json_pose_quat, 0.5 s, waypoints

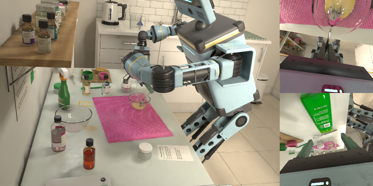R 311 -458 99, 11 64 -76, -98 18 1, 92. L 356 25 116, -63 7 -78, -11 -99 0, 9. Base. Camera 744 1284 714, -23 -88 -43, -97 20 10
{"right": {"position": [0.311, -0.458, 0.099], "rotation": [0.261, -0.602, 0.721, 0.223], "gripper": 0.092}, "left": {"position": [0.356, 0.025, 0.116], "rotation": [0.018, -0.941, 0.053, 0.334], "gripper": 0.009}, "base": [0.000, 0.000, 0.000]}

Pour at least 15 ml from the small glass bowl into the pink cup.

{"right": {"rotation": [0.259, -0.603, 0.721, 0.220]}, "left": {"position": [0.352, 0.004, 0.116], "rotation": [0.018, -0.941, 0.052, 0.334], "gripper": 0.000}}
